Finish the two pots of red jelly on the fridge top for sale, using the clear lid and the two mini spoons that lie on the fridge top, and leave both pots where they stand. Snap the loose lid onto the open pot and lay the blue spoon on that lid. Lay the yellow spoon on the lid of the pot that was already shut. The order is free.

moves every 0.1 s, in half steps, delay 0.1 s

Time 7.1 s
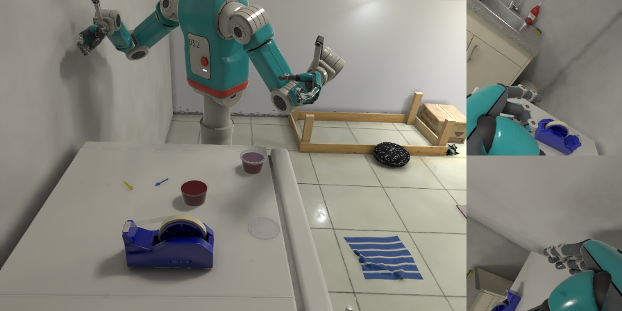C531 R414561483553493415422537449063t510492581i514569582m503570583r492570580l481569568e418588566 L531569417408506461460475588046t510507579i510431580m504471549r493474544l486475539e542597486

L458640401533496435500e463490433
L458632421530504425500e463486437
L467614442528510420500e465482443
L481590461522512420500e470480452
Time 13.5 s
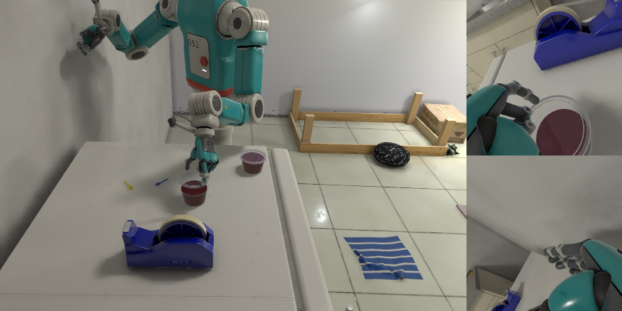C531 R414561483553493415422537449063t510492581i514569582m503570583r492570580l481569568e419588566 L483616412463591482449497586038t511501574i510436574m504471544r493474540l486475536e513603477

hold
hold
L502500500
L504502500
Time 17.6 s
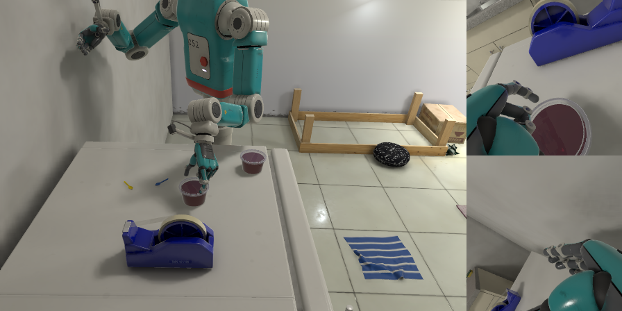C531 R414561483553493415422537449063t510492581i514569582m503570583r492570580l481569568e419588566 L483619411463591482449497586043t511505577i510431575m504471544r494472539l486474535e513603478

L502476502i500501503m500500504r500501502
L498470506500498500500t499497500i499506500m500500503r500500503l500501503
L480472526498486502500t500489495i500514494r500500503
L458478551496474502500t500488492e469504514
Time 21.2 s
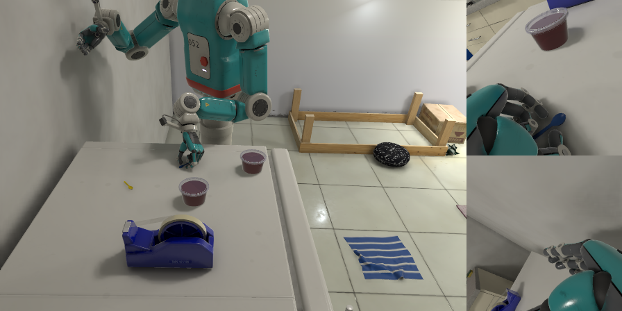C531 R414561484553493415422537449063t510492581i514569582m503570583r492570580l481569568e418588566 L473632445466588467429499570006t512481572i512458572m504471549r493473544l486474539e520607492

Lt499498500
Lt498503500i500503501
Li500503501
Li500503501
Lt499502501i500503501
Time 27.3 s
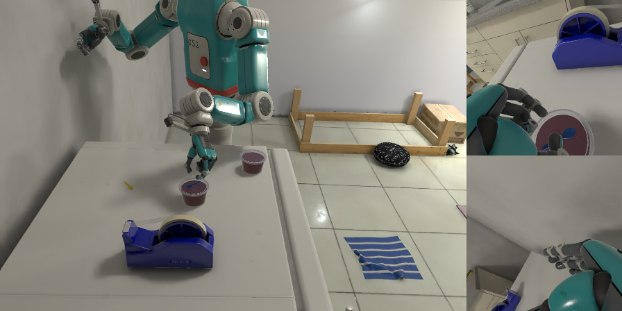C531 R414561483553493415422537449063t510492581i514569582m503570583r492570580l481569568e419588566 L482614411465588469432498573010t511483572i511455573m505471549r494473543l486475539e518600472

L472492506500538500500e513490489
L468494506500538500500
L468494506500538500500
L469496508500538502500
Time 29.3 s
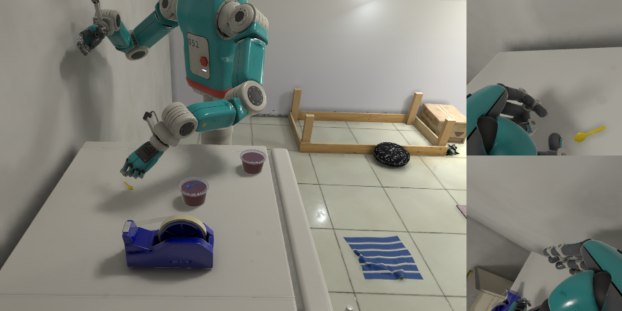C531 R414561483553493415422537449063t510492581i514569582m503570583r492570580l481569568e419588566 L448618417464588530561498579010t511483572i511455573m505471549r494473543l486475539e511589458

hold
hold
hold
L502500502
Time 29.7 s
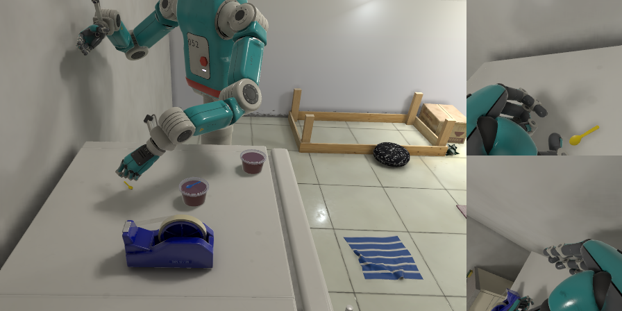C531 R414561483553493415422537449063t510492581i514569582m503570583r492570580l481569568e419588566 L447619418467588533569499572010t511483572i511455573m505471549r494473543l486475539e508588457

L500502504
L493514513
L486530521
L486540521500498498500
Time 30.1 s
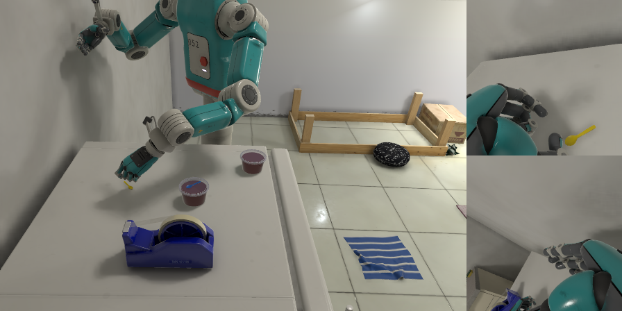C531 R414561483553493415422537449063t510492581i514569582m503570583r492570580l481569568e419588566 L446621419467588533569499572010t511483572i511455573m505471549r494473543l486475539e508588458

L487540519
L493534513
L498528506
L502522504
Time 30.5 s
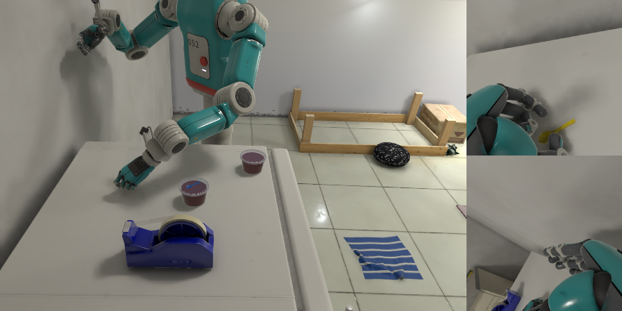C531 R414561483553493415422537449063t510492581i514569582m503570583r492570580l481569568e419588566 L443629422467588533569498573010t511483572i511455573m505471549r494473543l486475539e505591461

L502514502
L502508502
hold
L504504504502500500500t500495501i500504501
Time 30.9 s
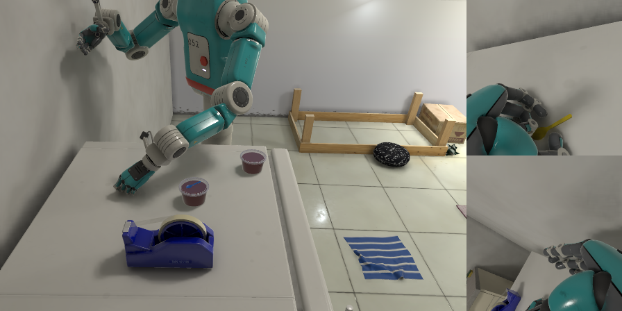C531 R414561484553493415422537449063t510492581i514569582m503570583r492570580l481569568e419588566 L443632422467588533569499573010t511483571i511455572m505471549r494473543l486475539e503591461

hold
hold
Li500504501
Li500504501
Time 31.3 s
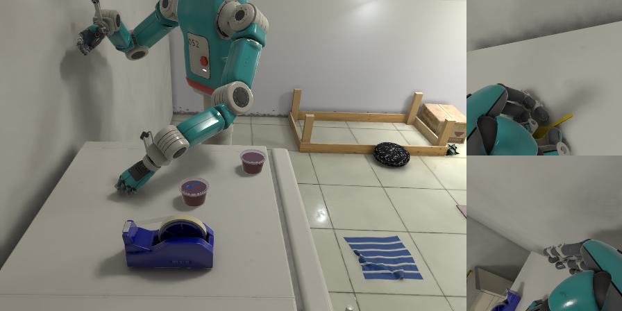C531 R414561483553493415423537449063t510492581i514569582m503570583r492570580l481569568e419588566 L443632422467588533569498573004t512480572i512459572m505471549r494473543l486475539e503591461

Lt499498500
Lt499503500i501504501
L502504504
Li500504501
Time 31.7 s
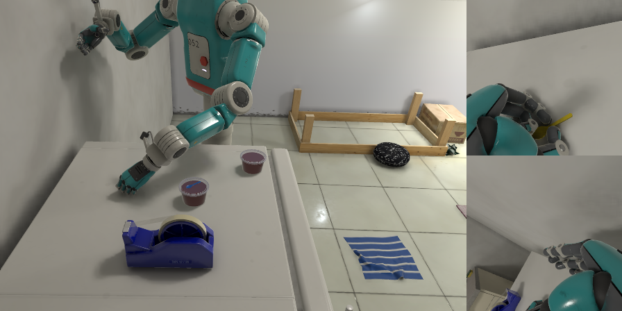C531 R414561483553493415423537449063t510492581i514569582m503570583r492570580l481569568e419588566 L443632422467588533569498573001t513479571i513464572m505471549r494473543l486475539e503591461

Lt499499501i500499501
Lt499495499i500502499m500500499r500500499l500499499
Lt499494499i500502499m500500498r500500498l500500498
L502502504
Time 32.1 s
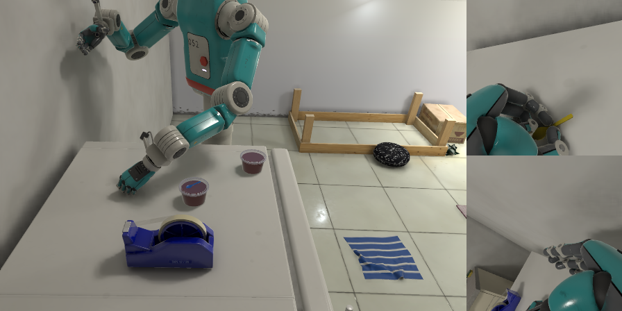C531 R414561484553493415422537449063t510492581i514569582m503570583r492570580l481569568e419588566 L443632422467588533569498573000t513478571i513467571m505471548r494473543l486474539e503591461

L502496502t499497500m500500498r500500498l500500498
L502488502m500500498r500500498
L502482502t500497499i500503499
L502478504t501498499m500500498l500499499
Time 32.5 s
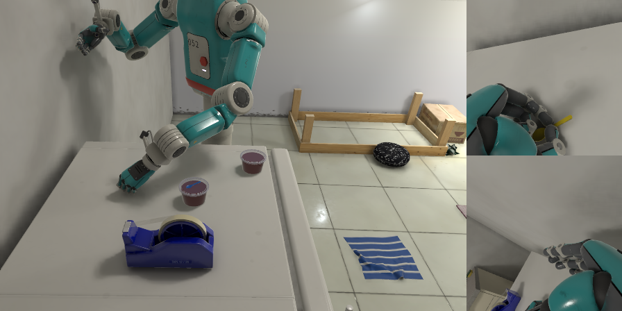C531 R414561483553493415423537449063t510492581i514569582m503570583r492570580l481569568e419588566 L443631422467588534569498573000t511476571i513466572m505471546r494473541l486474537e504591461

L504472504t501497499r500499499
L502468504
L502478504
L502490502
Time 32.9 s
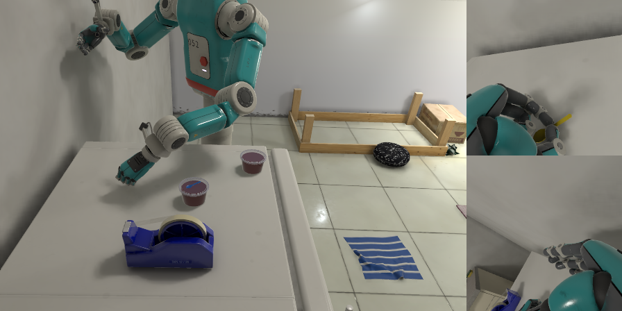C531 R414561483553493415422537449063t510492581i514569582m503570583r492570580l481569568e419588566 L443625422467588534569498573000t512477572i513467572m505471544r494473539l486473536e506590460

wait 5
L502498504
hold
hold
hold
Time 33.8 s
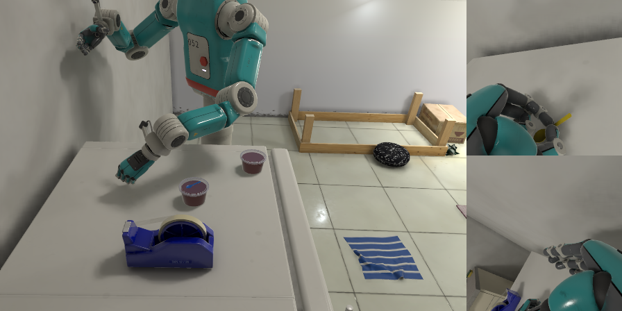C531 R414561483553493415422537449063t510492581i514569582m503570583r492570580l481569568e419588566 L443625422467588534569498573000t512477572i513467572m505471544r494473539l486473536e506590460

L525486508500490500500
L549472516500480500500
L576466524500474500500
L595468529500474500500
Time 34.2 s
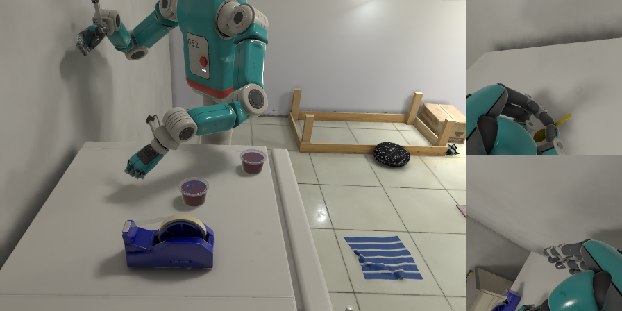C531 R414561483553493415423537449063t510492581i514569582m503570583r492570580l481569568e419588566 L450621424464588530562498579000t512477572i513467572m505471544r494473539l486473536e513592461

L603472532500474500500
L601476534500474502500
L601478534500476500500
L601482534500476500500
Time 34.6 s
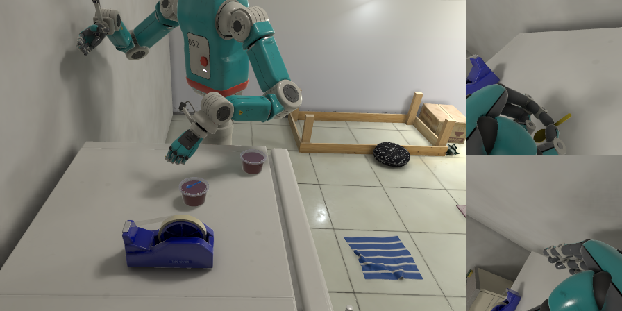C531 R414561483553493415422537449063t510492581i514569582m503570583r492570580l481569568e419588566 L471616430458588522545498589000t512477572i513467572m505471544r494473539l486473536e535592468

L603486534500474500500t501496499i501504498m500500501
L605490534500474500500t501495499
L605492534500474498500m500499500
L605494532500474498500t501495498
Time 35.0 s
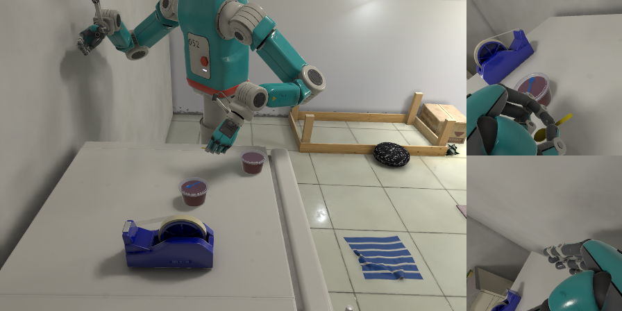C531 R414561483553493415422537449063t510492581i514569582m503570583r492570580l481569568e419588566 L493613437455588514527499596000t512476572i513467573m505471545r494473539l486473536e552587482

L605498532500474500500i500505497
L603502532500474500500e508492598
L588504527500474498500e485512587
L566506523500476500500e471522568
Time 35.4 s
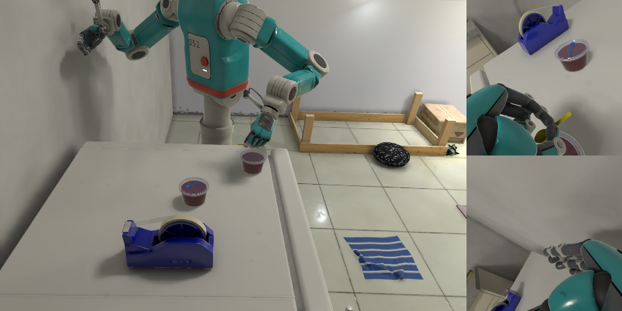C531 R414561483553493415422537449063t510492581i514569582m503570583r492570580l481569568e418588566 L514613443453588505508499600000t512476572i513467573m505470544r494473539l486473536e559583503

L537506513500486500500i501504498e479514536
Lt501496498
hold
hold
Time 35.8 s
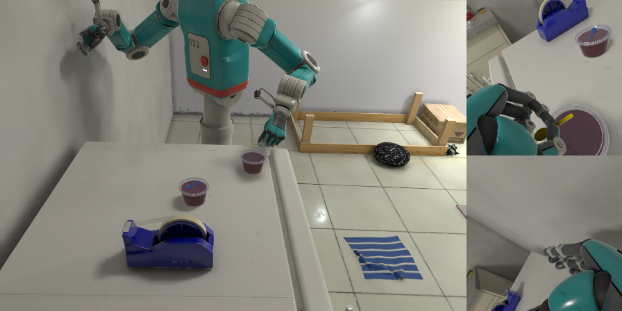C531 R414561483553493415422537449063t510492581i514569582m503570583r492570580l481569568e418588566 L521614445453588501500499600000t512476572i514467573m505470544r494473539l486473536e555586513

hold
hold
L500500502
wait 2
L486518501
L474534502
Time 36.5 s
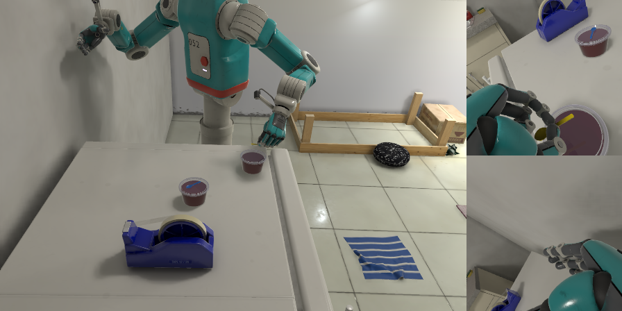C531 R414561483553493415422537449063t510492581i514569582m503570583r492570580l481569568e418588566 L521614445453588501500499600000t513476572i514467573m505470544r494473539l486473536e555586513

L480532502
L494522502
L502514502
L502508502t501497499i500503498
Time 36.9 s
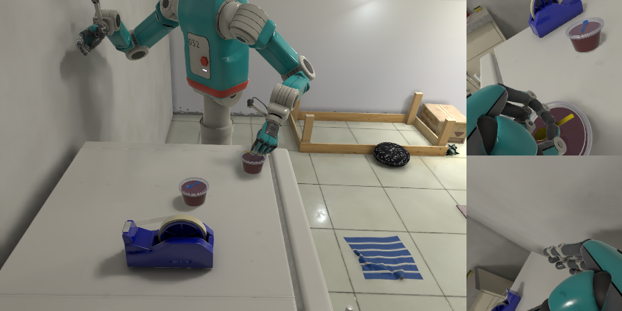C531 R414561483553493415422537449063t510492581i514569582m503570583r492570580l481569568e418588566 L517620445453588501500499600000t513476572i514467573m505470544r494473539l486473536e552589513

Lt500499499i500501499
Lt500501500i500499500
Lt500504500i500497501
Lt500506501i500494501
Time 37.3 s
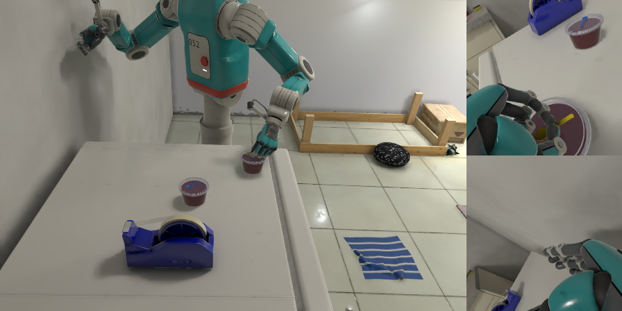C531 R414561483553493415422537449063t510492581i514569582m503570583r492570580l481569568e418588566 L517621445453588501500499600000t513476572i514467573m505470544r494473539l486473536e552590513

Lt499507500i499489500m500501502r500500501l500500501
Lt499504500m500501503r500501502
Lm499500503
Li498497500m499500503r500501503l500501503
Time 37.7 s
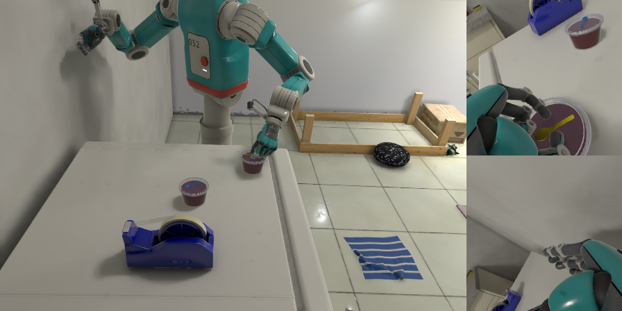C531 R414561483553493415422537449063t510492581i514569582m503570583r492570580l481569568e418588566 L517621445453588501500499600008t512483572i513457573m505471546r494473540l486473536e552590513

Lt499500500i498499500
hold
hold
hold
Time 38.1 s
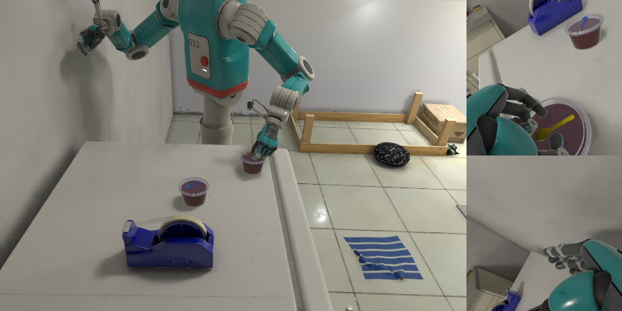C531 R414561483553493415422537449063t510492581i514569582m503570583r492570580l481569568e418588566 L517621445453588501500499600010t511483572i511455573m504471549r494474543l486474539e552590513

L502490502
L500482502
L500470502
L504458502t499505500i499494500
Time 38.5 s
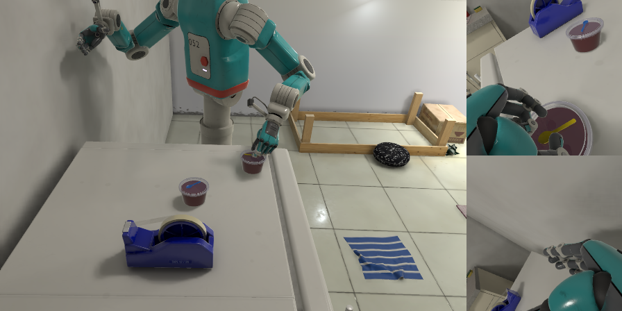C531 R414561483553493415422537449063t510492581i514569582m503570583r492570580l481569568e418588566 L517619445453588501500499600010t511483572i511455573m504471549r494474543l486474539e552589513

L523444508492500499500t499515501i499484501e511482513
L541436517482500499500t499515501e501482538
L562432523476500500500t500511500e498474554
L572434526476500498500e488480555
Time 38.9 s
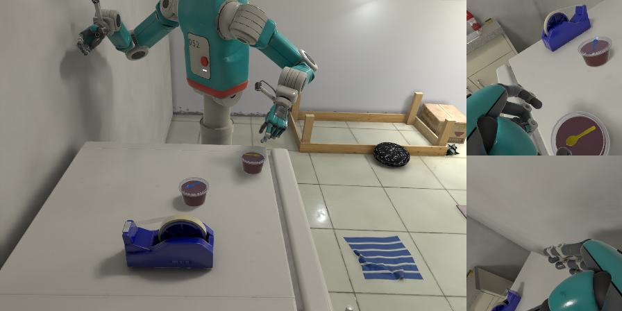C531 R414561483553493415422537449063t510492581i514569582m503570583r492570580l481569568e418588566 L523606446453588494500507600030t510496574i510441574m504471549r494474543l486474539e554586516

L570448527476500498500e474500546
L556466524478500500500e471508534
L533484513486500499500
hold
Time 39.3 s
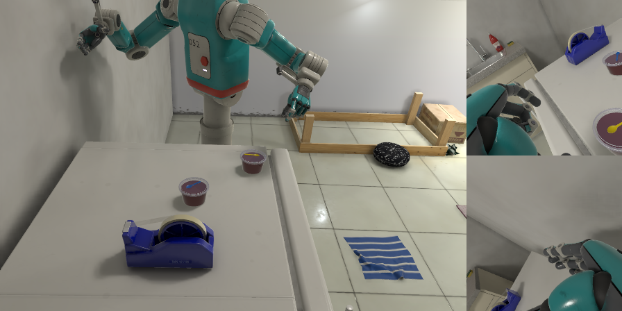C531 R414561483553493415422537449063t510492581i514569582m503570583r492570580l481569568e418588566 L536597451454587479500523597033t510499573i510439574m504471549r494474543l486474539e550584526

hold
hold
hold
hold
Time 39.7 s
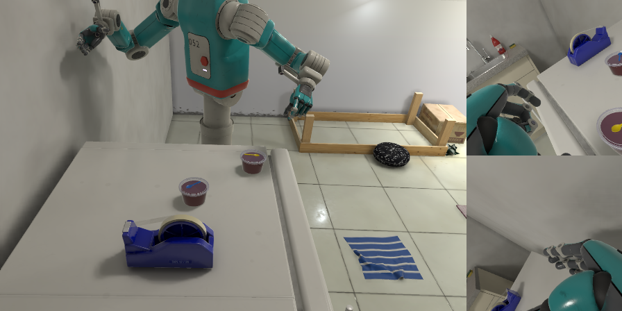C531 R414561483553493415422537449063t510492581i514569582m503570583r492570580l481569568e418588565 L537597451455587478500524597033t510499573i510439574m504471549r494474543l486474539e549584527

hold
hold
hold
hold
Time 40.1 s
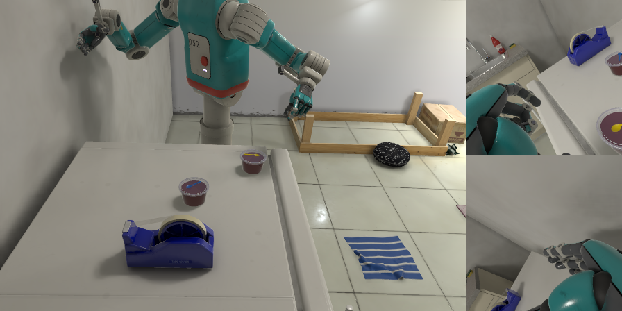C531 R414561483553493415422537449063t510492581i514569582m503570583r492570580l481569568e418588566 L537597451455587479500524597033t510499573i510439574m504471549r494474543l486474539e549584527

done
